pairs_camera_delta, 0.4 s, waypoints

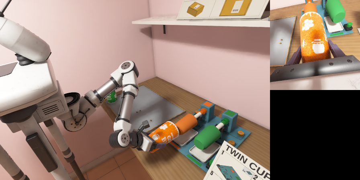R 105 241 743, 74 21 63, 57 29 -77, 81. Base. Camera 1508, -15 -87 -48

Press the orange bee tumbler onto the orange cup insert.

position x=+22 y=+23 z=+26 rotation rx=+2.5 ry=+0.5 rz=+0.0 grip=-10 | base forward=+0 left=+0 turn_left=+0.0
